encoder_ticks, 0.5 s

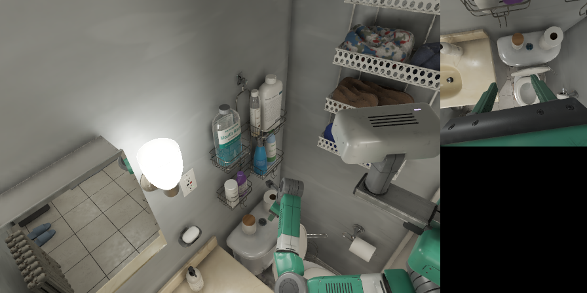R joints -39 57 84 104 -45 -93 117, 519 -118 1193, 28 -1 -96, 9 -100 4, 70. Torso joints 471. Camera 148 471 2235, 55 -48 -68, -72 -68 -10
1599,2694,3006,3234,1540,987,3379,70,471

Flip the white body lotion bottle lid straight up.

1659,2710,2872,3293,1540,946,3191,70,471
